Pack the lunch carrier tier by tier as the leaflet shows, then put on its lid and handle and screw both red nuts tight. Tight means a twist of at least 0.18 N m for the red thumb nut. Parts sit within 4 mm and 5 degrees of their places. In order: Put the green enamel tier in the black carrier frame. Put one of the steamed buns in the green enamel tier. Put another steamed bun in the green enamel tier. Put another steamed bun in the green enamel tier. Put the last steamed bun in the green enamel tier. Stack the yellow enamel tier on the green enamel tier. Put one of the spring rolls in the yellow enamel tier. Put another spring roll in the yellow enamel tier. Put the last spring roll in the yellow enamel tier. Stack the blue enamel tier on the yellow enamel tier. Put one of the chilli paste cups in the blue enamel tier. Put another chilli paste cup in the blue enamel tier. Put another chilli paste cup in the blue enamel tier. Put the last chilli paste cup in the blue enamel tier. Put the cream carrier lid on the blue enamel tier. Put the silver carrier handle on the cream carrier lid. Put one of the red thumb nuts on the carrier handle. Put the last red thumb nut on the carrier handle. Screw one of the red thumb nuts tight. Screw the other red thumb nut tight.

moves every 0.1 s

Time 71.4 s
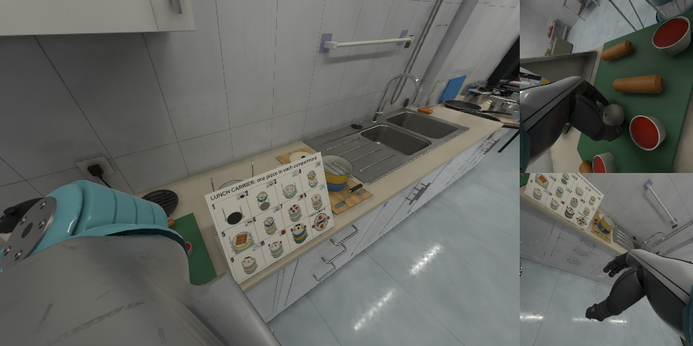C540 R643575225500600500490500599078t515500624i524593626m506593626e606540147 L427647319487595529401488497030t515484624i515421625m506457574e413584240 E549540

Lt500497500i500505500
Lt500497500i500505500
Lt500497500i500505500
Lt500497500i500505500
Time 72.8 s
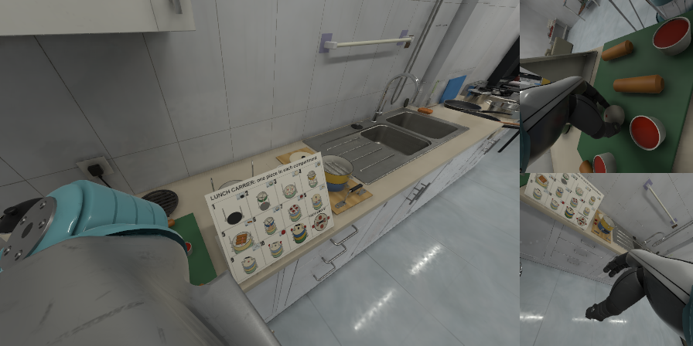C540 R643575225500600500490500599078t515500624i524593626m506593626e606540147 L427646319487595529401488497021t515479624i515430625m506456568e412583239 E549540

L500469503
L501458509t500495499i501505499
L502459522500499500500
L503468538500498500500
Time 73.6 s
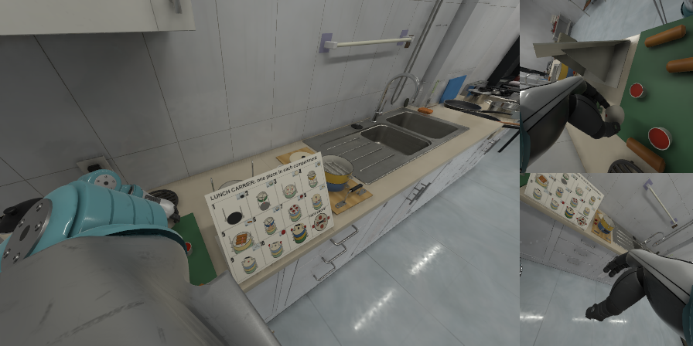C540 R643575225500600500490500599078t515500624i524593626m506593626e606540147 L429622344486595528401487493020t515478624i515430625m506456567e401583264 E549540

L505481552500497500500
L506482552
L510484552501498500500
L517486551501497500500
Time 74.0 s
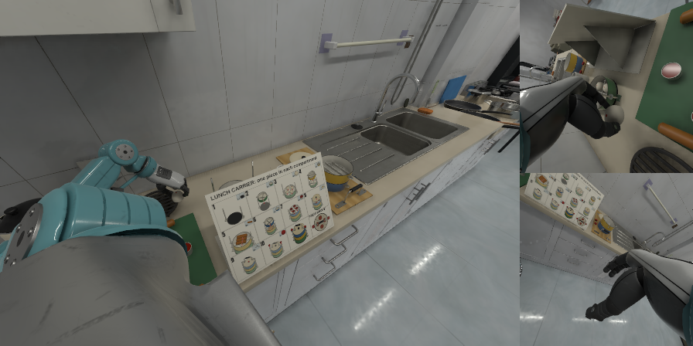C540 R643575225500600500490500599078t515500624i524593626m506593626e606540147 L432615366485595527401488490020t515478624i515430625m506456567e399581287 E549540

L525489548501496500500
L533494543500496501500
L540499537500496500500
L546503530501496500500
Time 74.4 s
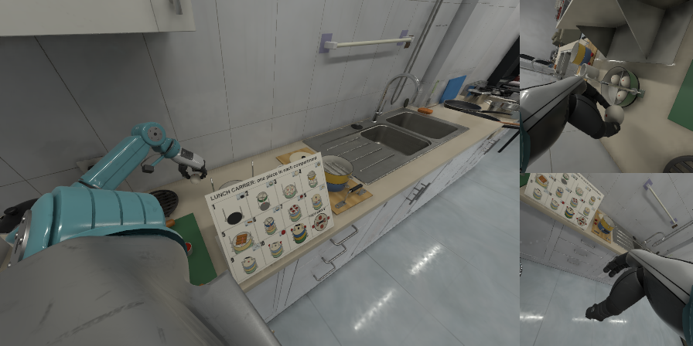C540 R643575225500600500490500599078t515500624i524593626m506593626e606540147 L445612384483595526402487485020t515478624i515430625m506456567e404577307 E549540

L549506525501495500500
L551508522501496500500
L552510521501496499500
L551512521501496499500
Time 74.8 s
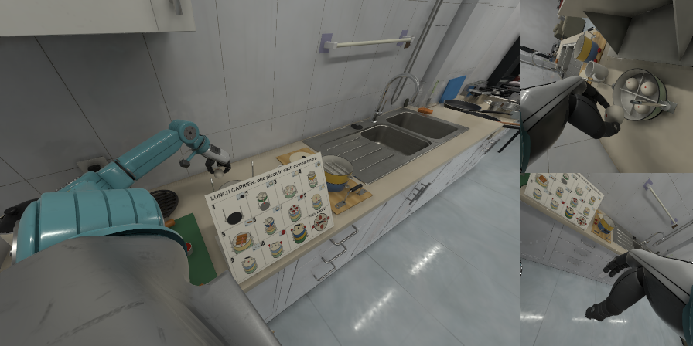C540 R643575226500600500490500599078t515500624i524593626m506593626e606540147 L465615394481595526403487478019t515478624i515430625m506456567e411572322 E549540

L543518517500497499500
L531526512500498499500
L519534507
L510538502501500499500
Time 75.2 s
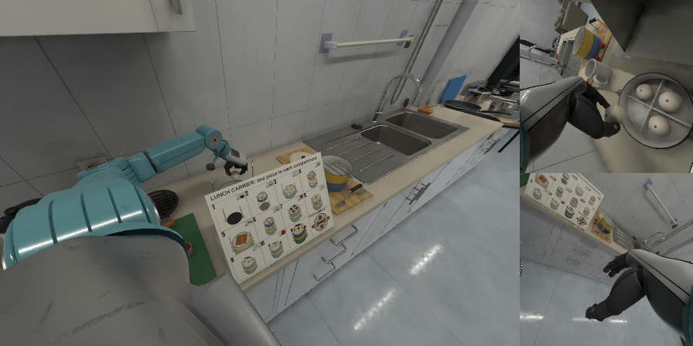C540 R643575226500600500490500599078t515500624i524593626m506593626e606540147 L478625400480595525404487474019t515478624i515430625m506456567e419571330 E549540

L505540499
L502540499
L501536499
L501530499
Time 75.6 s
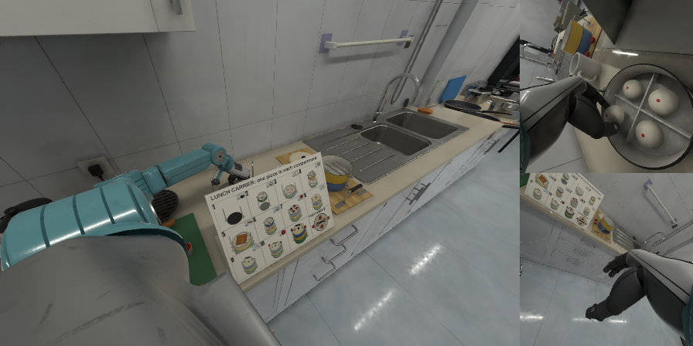C540 R643575226500600500490500599078t515500624i524593626m506593626e606540147 L480641400481595525404487474019t515478624i515430625m506456567e423579329 E549540

L501520499
L500509500
hold
hold
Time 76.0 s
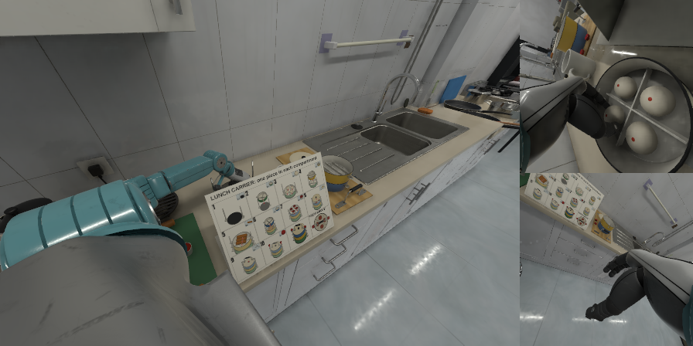C540 R643575226500600500490500599078t515500624i524593626m506593626e606540147 L480646400481595525404488475019t515478624i515430625m506456567e425582328 E549540

hold
L501501499t501496500
L501503499t501497500i500503500
L501503499t500499500i500501500
Lt500501500i500499500
Lt500501500i500499500
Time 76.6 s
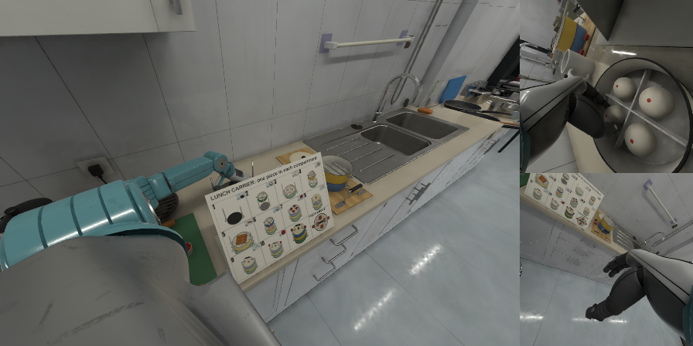C540 R643575226500600500490500599078t515500624i524593626m506593626e606540147 L480647400481595525404488475021t515479624i515429625m506456567e425582328 E549540

Lt500502500i500498500
Lt500503500i500497500
Lt500505500i500496500
hold
Lt500505500i500497500
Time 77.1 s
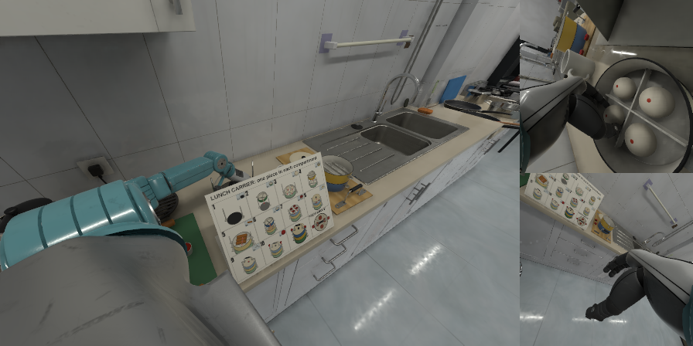C540 R643575226500600500490500599078t515500624i524593626m506593626e606540147 L480647400481595525404488475024t515480624i515427625m506456567e425582328 E549540

Lt500506500i500497500
Li500497500
Lt500507500i500496500
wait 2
L501499500t500499500
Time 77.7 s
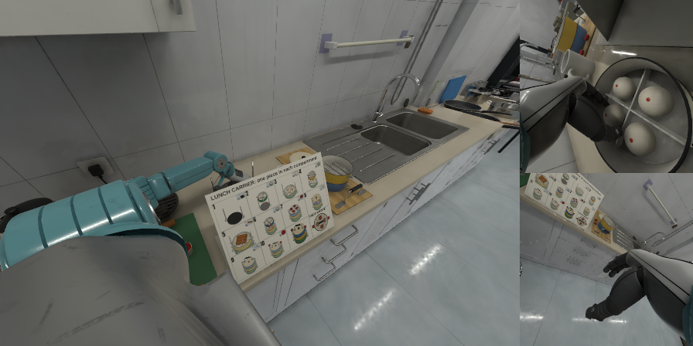C540 R643575226500600500490500599078t515500624i524593626m506593626e606540147 L480647400481595525404488475032t515487624i515424625m506456567e425582328 E549540

L501489500t500496500
L500477500
L499463500
L497454499t500502500i500496499m500500502
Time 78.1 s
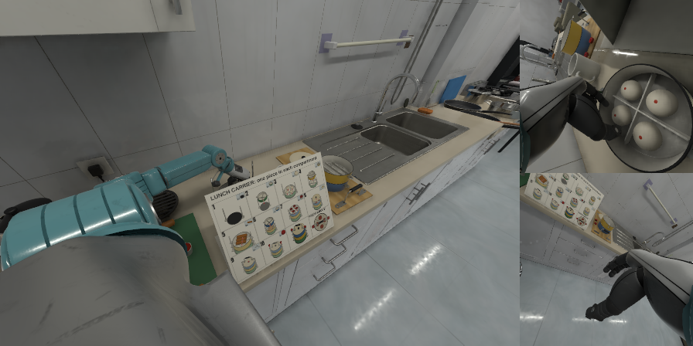C540 R643575226500600500490500599078t515500624i524593626m506593626e606540147 L480638400481595526404488475029t515483624i515423625m506456567e422578329 E549540

L492451494499499499500t500509500i500491500m500501504
L484453488t501514500i500487500m500501505
L476459481498500498500t501517500i500484500m500500504
L469465476498500497500t500517500i500486500m500500503
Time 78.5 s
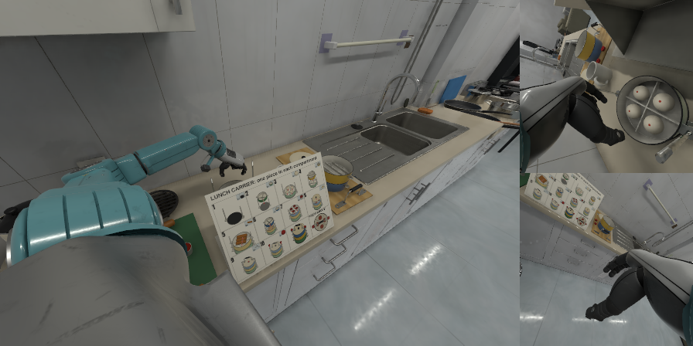C540 R643575226500600500490500599078t515500624i524593626m506593626e606540147 L474619395483595525404489474048t515496624i515409625m506457572e413569326 E549540

L463471473498500496500t500516499i500487499
L460473473498499497500i500491499
L459474472498499497500i500495499m500500501
L460475472497499497500
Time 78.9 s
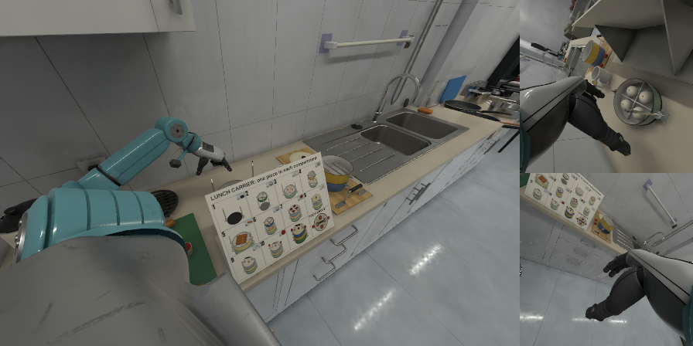C540 R643575225500600500490500599078t515500624i524593626m506593626e606540147 L459607384488597523404494474071t515512623i515395624m506457574e405574311 E549540

L460477471497499496500
L461482472497500496500
L465501475498500497500
L471523480498499498500
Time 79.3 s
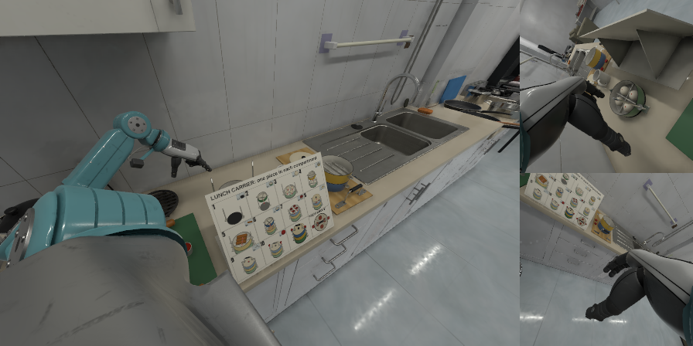C540 R643575226500600500490500599078t515500624i524593626m506593626e606540147 L443600373493598520404499474071t515512623i515395624m506457574e401578298 E549540

L483541488
L493550495
L499552499
L500549500
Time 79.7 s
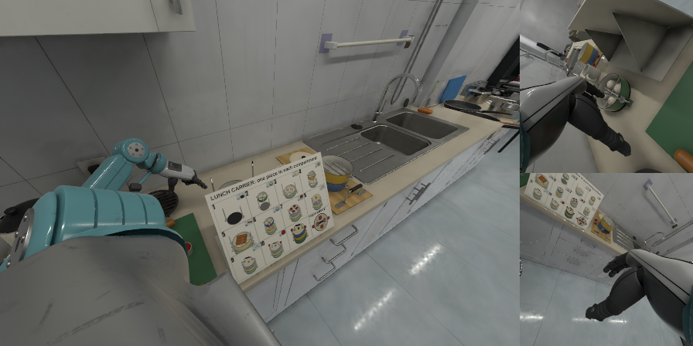C540 R643575225500600500490500599078t515500624i524593626m506593626e606540147 L439619370494598519404499473071t515512623i515395624m506457574e403585290 E549540

L500538500
L500526500
L501513500
L500505500
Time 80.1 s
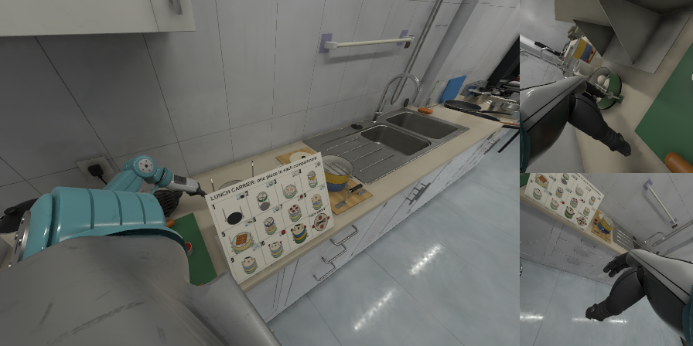C540 R643575225500600500490500599078t515500624i524593626m506593626e606540147 L439631370494598519404499473071t515512623i515395624m506457574e406589288 E549540

hold
hold
hold
E494500
E476500
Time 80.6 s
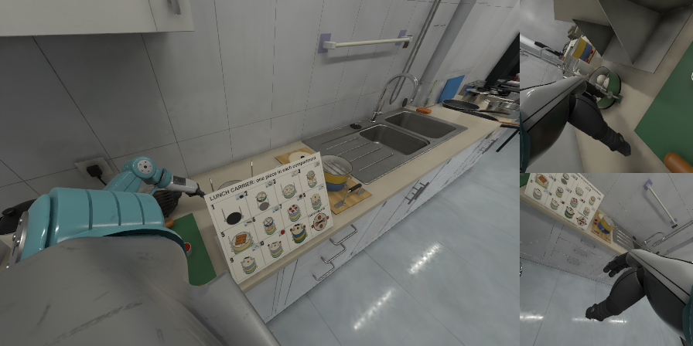C540 R643575227500600500489500599078t515500624i524593626m506593626e607540148 L437631369493598519404499471071t515512623i515395624m506457574e405589287 E548540

E449499
E418498
E389497
E366497
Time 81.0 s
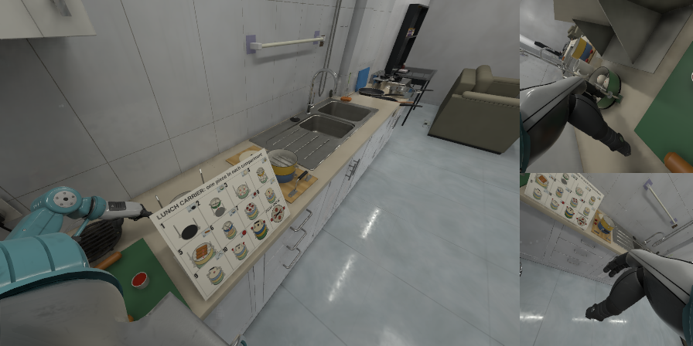C539 R635575278500600500454500589078t515500624i524593626m506593626e630540191 L392631337487598515421499439071t515512623i515395624m506457574e391589249 E527540

E349496
E340496
E339496
E347496
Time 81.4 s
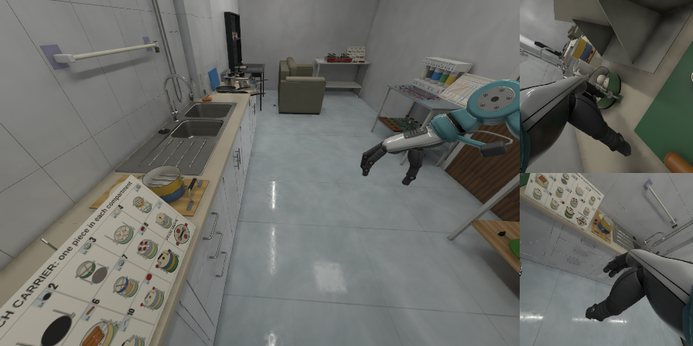C538 R575575351500600500408500540078t515500624i524593626m506593626e626541281 L349632244481598504477499403071t515512623i515395624m506457574e404589175 E488539

E363497
E386497
E415498
E447499
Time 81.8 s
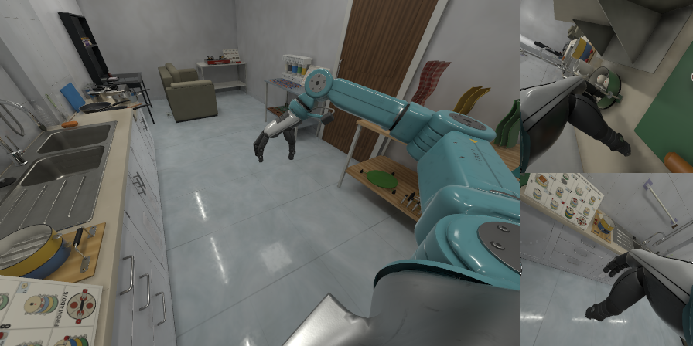C537 R511576372500600500400500493078t515500624i524593626m506593626e588541333 L361632171481598494525499403071t515512623i515395624m506457574e441590136 E460538

hold
hold
hold
hold
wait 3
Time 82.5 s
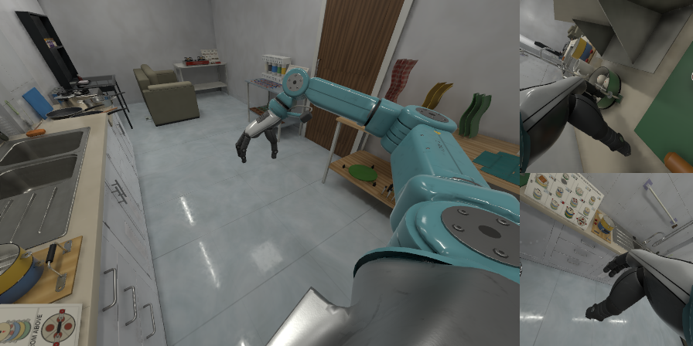C537 R502576372500600500401500487078t515500624i524593626m506593626e582541338 L365632163482598493531499405071t515512623i515395624m506457574e447590133 E457538

B501499502
B502496507
L500500501 B503493514
B504490521
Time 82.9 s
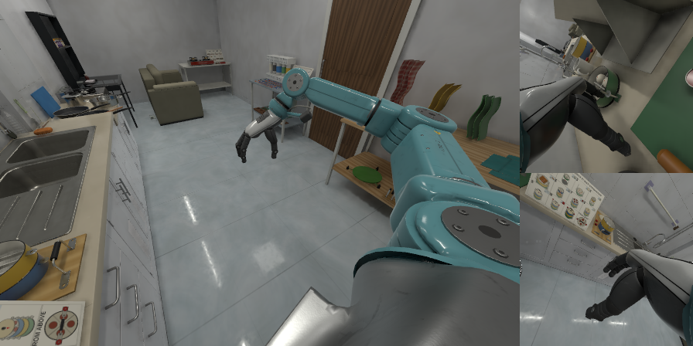C537 R502575372500600500401500487078t515500624i524593626m506593626e583541337 L365632163482598493531499405071t515512623i515395624m506457574e446590133 E457538

B506487526
B508484532
B509481538
B510478544
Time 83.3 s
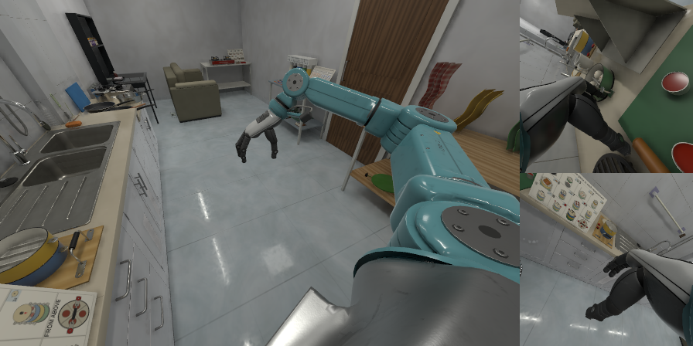C537 R502576372500600500401500487078t515500624i524593626m506593626e583541335 L365632163482598493531499405071t515512623i515395624m506457574e445590133 E457538

B512476549
B513474554
B514472558
B516469563
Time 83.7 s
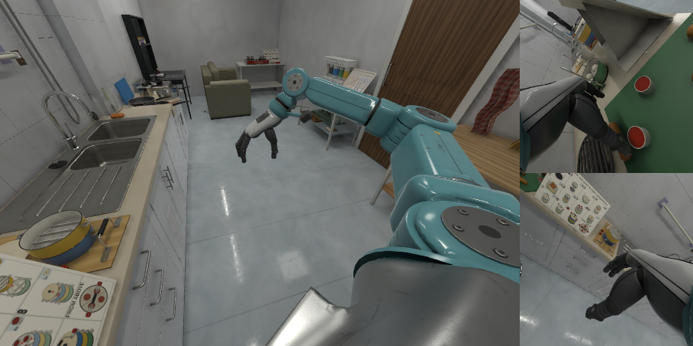C537 R502575372500600500401500487078t515500624i524593626m506593626e584541334 L365632163482598493531499405071t515512623i515395624m506457574e444590133 E457538

B517467567
B518465571
B519464574
B520463577
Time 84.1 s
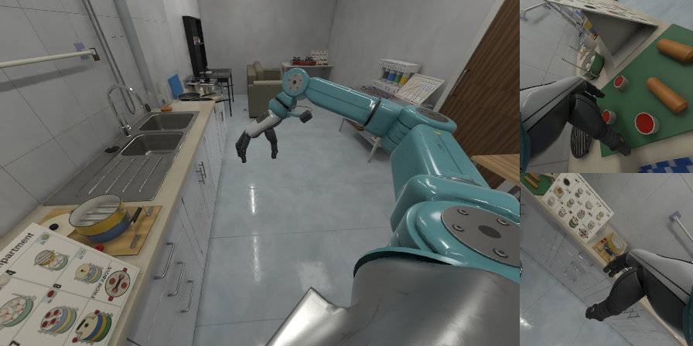C537 R502575372500600500401500487078t515500624i524593626m506593626e584541334 L364632163482598493531499405071t515512623i515395624m506457574e443590133 E457538

B520462579
B521461581
B521460583
B522459585
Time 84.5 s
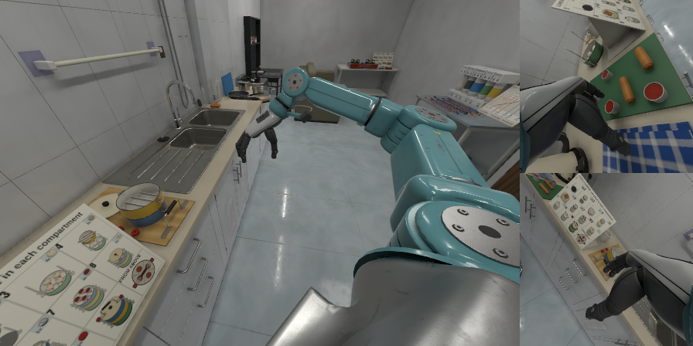C537 R502575372500600500401500487078t515500624i524593626m506593626e584541333 L364632163482598493531499405071t515512623i515395624m506457574e443590133 E457538

B522459585
B522459585
B522459585
B522459584
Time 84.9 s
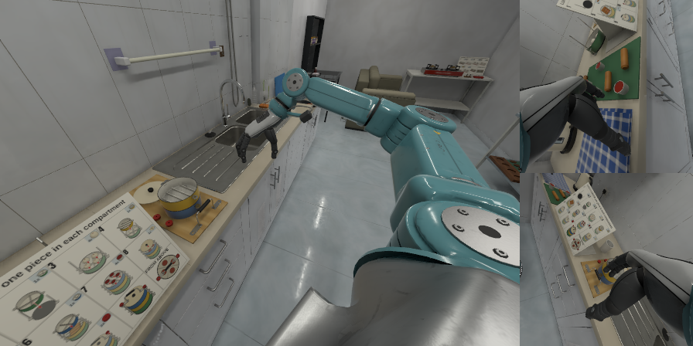C537 R502575372500600500401500487078t515500624i524593626m506593626e584541333 L364632163482598493531499405071t515512623i515395624m506457574e443590133 E457538

B521460583
B521461581
B520462579
B520463577
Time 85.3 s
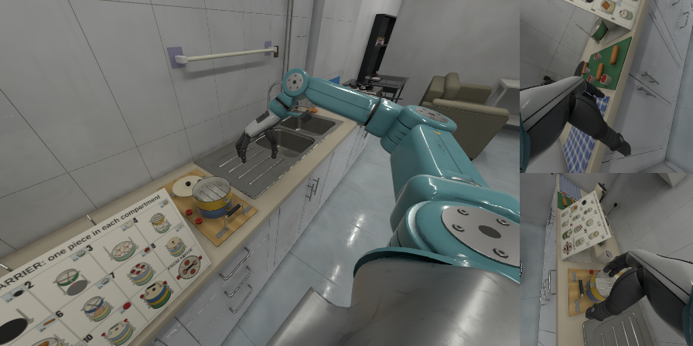C537 R502576372500600500401500487078t515500624i524593626m506593626e584541334 L365632163482598493531499405071t515512623i515395624m506457574e444590132 E457538

B519464574
B518466570
B516468567
B515470563
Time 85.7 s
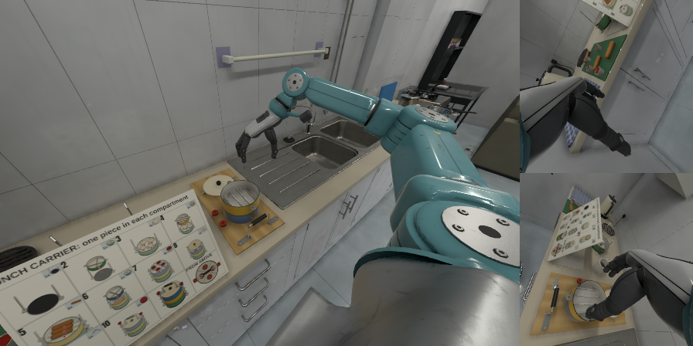C537 R502576372500600500401500487078t515500624i524593626m506593626e584541334 L365632163482598493531499405071t515512623i515395624m506457574e444590132 E457538

B514471558
B513474553
B512476548
B510479543
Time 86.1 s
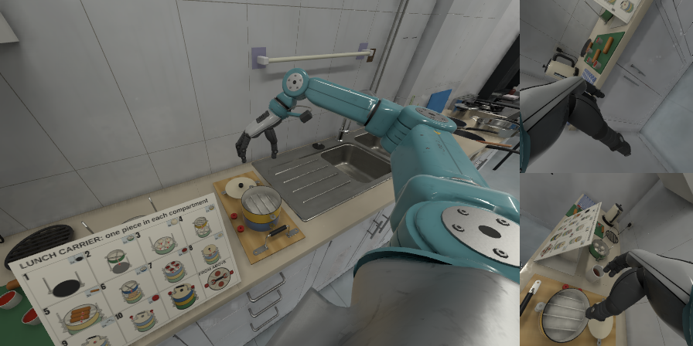C537 R502576372500600500401500487078t515500624i524593626m506593626e583541335 L365632163482598493531499405071t515512623i515395624m506457574e445590132 E457538

B509482537
B507485532
B506487526
B504490519
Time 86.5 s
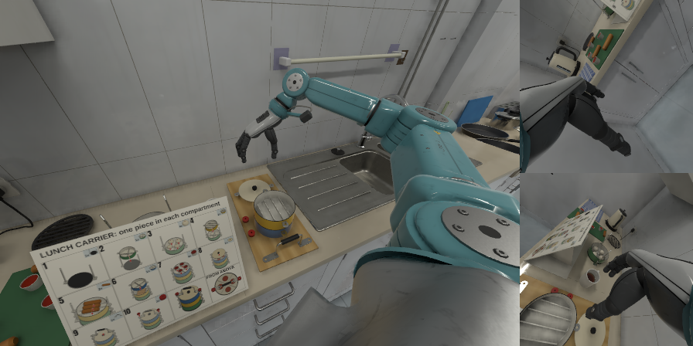C537 R502576372500600500401500487078t515500624i524593626m506593626e582541337 L365632163482598493531499405071t515512623i515395624m506457574e446590132 E457538

B503493513
B502496507
hold
hold
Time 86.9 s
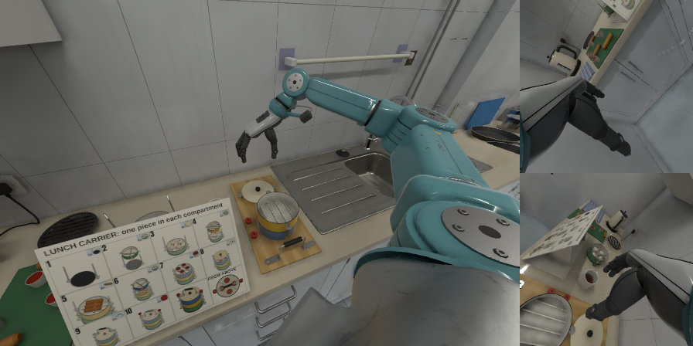C537 R502576372500600500401500487078t515500624i524593626m506593626e582541338 L365632163482598493531499405071t515512623i515395624m506457574e447590133 E457538

hold
R502509498500499500500
R504520496500497500500
R506533494500495499500
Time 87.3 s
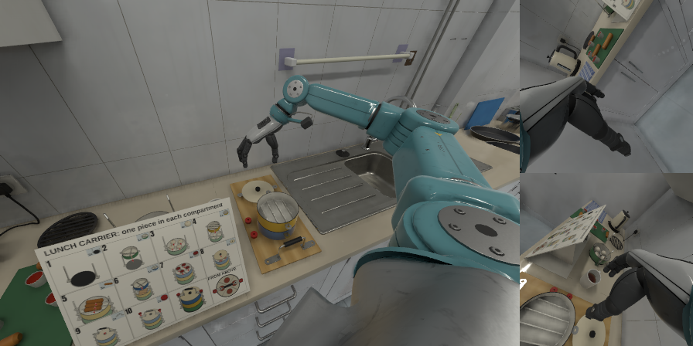C537 R503581371500600500401500484078t515500624i524593626m506593626e583542337 L365632163482598493531499405071t515512623i515395624m506457574e447590133 E457538

R506540492500493499500
R507546491500493499500
R508548490501493499500
R509549490501493499500
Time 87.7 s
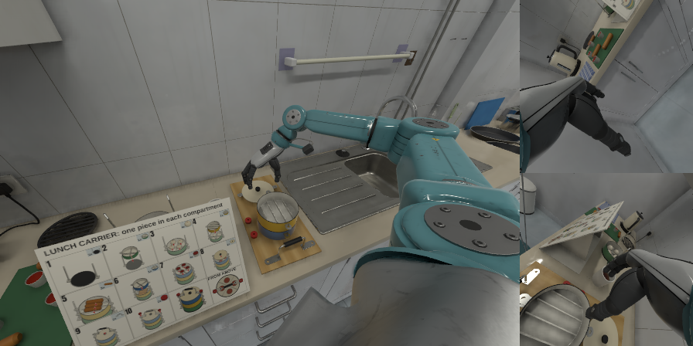C537 R506600367502600501403502474078t515500624i524593626m506593626e585545336 L365632163482598493531499405071t515512623i515395624m506457574e447590133 E457538

R508549491500493499500
R506547494500495500500
R503543496500496500500
R502534498
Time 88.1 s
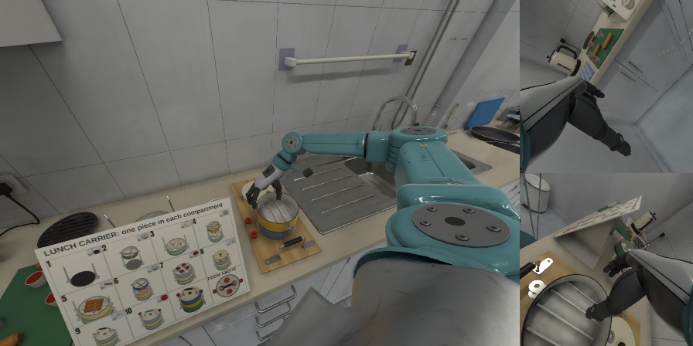C537 R509619365503600500406503467078t515500624i524593626m506593626e584550336 L365632163482598493531499405071t515512623i515395624m506457574e447590133 E457538

R501523499
R500512499
hold
R500500500
